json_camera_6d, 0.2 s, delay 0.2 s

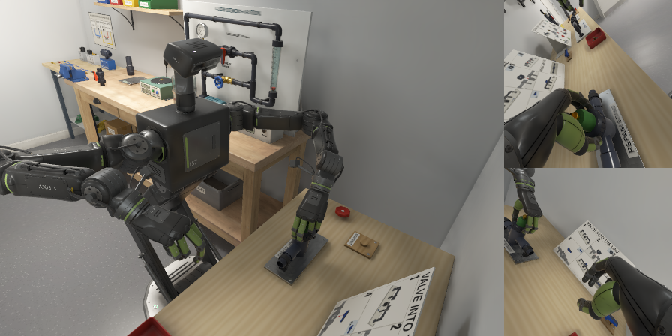R -139 188 628, 28 87 41, 92 -12 -37, 30, tips 15 24 124, 24 69 125, 7 70 125, -10 40 66, -21 39 60. L 154 192 887, -6 86 51, 50 -42 76, 52, tips 16 -13 125, 24 -79 125, 5 -79 125, -10 -42 57, -22 -41 52. Base. Camera 713, 5 -86 -51
{"right": {"position": [-0.139, 0.188, 0.628], "rotation": [0.272, -0.483, 0.832, 0.921, -0.118, -0.370], "gripper": 0.030, "thumb": [0.015, 0.024, 0.124], "index": [0.024, 0.069, 0.125], "middle": [0.007, 0.070, 0.125], "ring": [-0.010, 0.040, 0.066], "little": [-0.021, 0.039, 0.060]}, "left": {"position": [0.154, 0.192, 0.887], "rotation": [-0.866, -0.300, 0.401, 0.497, -0.420, 0.759], "gripper": 0.052, "thumb": [0.016, -0.013, 0.125], "index": [0.024, -0.079, 0.125], "middle": [0.005, -0.079, 0.125], "ring": [-0.010, -0.042, 0.057], "little": [-0.022, -0.041, 0.052]}, "base": [0.000, 0.000, 0.000]}

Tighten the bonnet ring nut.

{"right": {"position": [-0.138, 0.189, 0.628], "rotation": [0.272, -0.484, 0.832, 0.921, -0.118, -0.370], "gripper": 0.030, "thumb": [0.015, 0.024, 0.124], "index": [0.024, 0.069, 0.125], "middle": [0.007, 0.070, 0.125], "ring": [-0.010, 0.040, 0.066], "little": [-0.022, 0.039, 0.059]}, "left": {"position": [0.154, 0.193, 0.886], "rotation": [-0.756, -0.373, 0.538, 0.652, -0.359, 0.668], "gripper": 0.036, "thumb": [0.017, -0.060, 0.108], "index": [0.022, -0.056, 0.120], "middle": [0.005, -0.055, 0.117], "ring": [-0.010, -0.043, 0.056], "little": [-0.021, -0.042, 0.051]}, "base": [0.000, 0.000, 0.000]}
